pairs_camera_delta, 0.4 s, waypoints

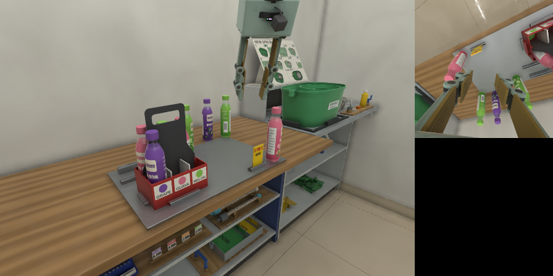R 133 -141 649, -2 75 66, -100 4 -7, 56. Camera 383, -3 -94 -35

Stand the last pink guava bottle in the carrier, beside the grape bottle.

position x=+103 y=-6 z=+83 rotation rx=+0.6 ry=+12.8 rz=+4.0
